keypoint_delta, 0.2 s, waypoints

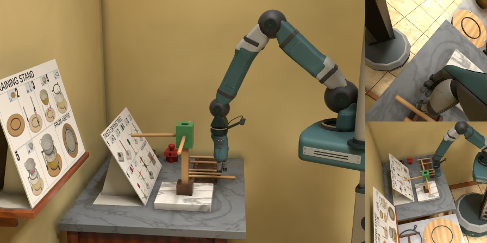R 157 660 1833, 12 80 59, -16 60 -78, 19, tips 15 30 125, 22 64 126, 4 64 126. Base. Camera 754, 0 26 97, 100 0 0

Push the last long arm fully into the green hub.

R511524528484502499490497506t500500500i500501500m500500500 B500500500
